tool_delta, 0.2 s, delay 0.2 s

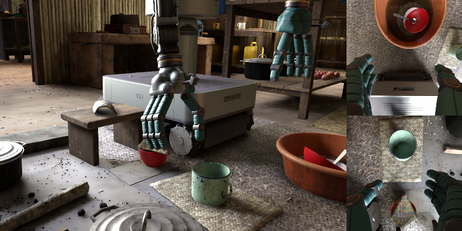R 31 320 962, 16 96 -24, -80 -2 -60, 146, tips 0 -89 232, 37 85 235, 0 86 235, -37 85 234. L 446 112 1168, 0 100 0, -67 0 -74, 202, tips 0 120 232, 37 -117 234, 0 -117 234, -37 -117 234. Camera 478, 1 25 97, 100 -3 0

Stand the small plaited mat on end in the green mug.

R399501471501508501501t500499500i500500500m500500500r500500500 L500500500500500500500
